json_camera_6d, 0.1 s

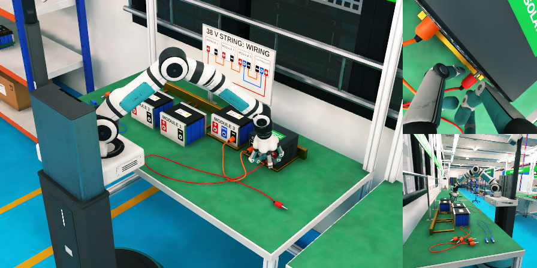R 277 107 2292, 19 70 68, 66 43 -62, 39, tips 0 -27 147, -20 7 93, 16 23 146, -16 23 146, -26 -8 108. Base. Camera 1394, 1 -84 -54
{"arm": {"position": [0.277, 0.107, 2.292], "rotation": [0.731, -0.565, 0.382, 0.656, 0.429, -0.621], "gripper": 0.039, "thumb": [0.000, -0.027, 0.147], "index": [-0.020, 0.007, 0.093], "middle": [0.016, 0.023, 0.146], "ring": [-0.016, 0.023, 0.146], "little": [-0.026, -0.008, 0.108]}, "base": [0.000, 0.000, 0.000]}

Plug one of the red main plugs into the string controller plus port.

{"arm": {"position": [0.277, 0.107, 2.292], "rotation": [0.731, -0.565, 0.382, 0.656, 0.430, -0.621], "gripper": 0.036, "thumb": [0.000, -0.025, 0.146], "index": [-0.019, 0.006, 0.093], "middle": [0.016, 0.022, 0.146], "ring": [-0.015, 0.022, 0.147], "little": [-0.026, -0.008, 0.109]}, "base": [0.000, 0.000, 0.001]}
